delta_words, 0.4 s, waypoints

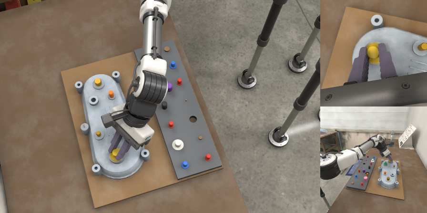R -127 1058 357, -42 81 -41, -70 1 72, 17. Base. Camera 1134, -1 91 42, 100 1 0

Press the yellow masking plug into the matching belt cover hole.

R up 1 open 12 B500500500
